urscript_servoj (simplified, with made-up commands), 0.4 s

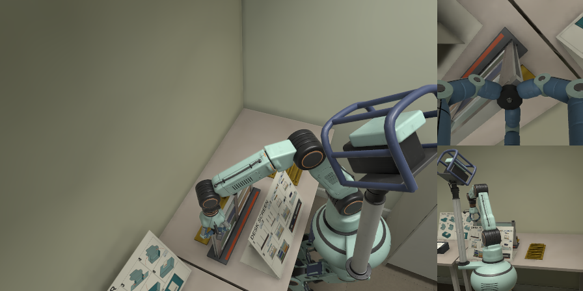R joints -29 19 86 -5 67 27, 446 244 245, 0 0 -100, 100 6 0, 20, tips 0 -19 131, 16 7 131, -13 11 131. Torso joints 224. Base. Camera 213 721 1266, 24 -65 -72, -96 -27 -8
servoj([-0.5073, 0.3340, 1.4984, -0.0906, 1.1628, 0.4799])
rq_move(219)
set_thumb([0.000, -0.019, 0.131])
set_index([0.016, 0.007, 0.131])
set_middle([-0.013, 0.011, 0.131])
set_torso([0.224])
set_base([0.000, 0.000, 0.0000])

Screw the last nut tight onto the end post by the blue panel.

servoj([-0.5078, 0.3338, 1.4990, -0.0913, 1.1616, 0.4859])
rq_move(180)
set_thumb([0.000, -0.044, 0.146])
set_index([0.035, 0.021, 0.147])
set_middle([-0.036, 0.020, 0.147])
set_base([0.000, 0.000, 0.0001])
